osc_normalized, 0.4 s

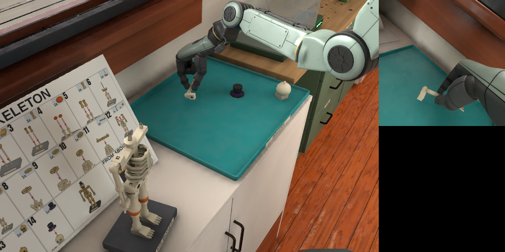R 650 -146 60, -1 7 -100, 100 9 0, 0, tips 19 44 149, 22 68 151, 8 53 80, -13 50 70. Camera 165 718 694, 38 -68 -63, -87 -49 0

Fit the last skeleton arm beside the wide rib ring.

[-0.017, 0.036, 0.075, -0.161, -0.013, 0.158, 1.00, 0.000, 0.000, 0.000, 0.000, 0.000, 0.000, 0.000, 0.000, 0.000, 0.000, 0.000, 0.000]
